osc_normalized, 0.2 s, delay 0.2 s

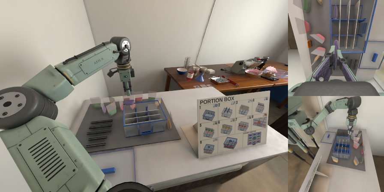R 701 -99 224, -2 -4 -100, -99 16 1, 2. Base. Camera 238 -30 543, 75 -27 -60, -34 -94 0

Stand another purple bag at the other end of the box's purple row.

[0.000, 0.001, -0.227, 0.000, 0.000, 0.000, 0.97, 0.000, 0.000, 0.000]
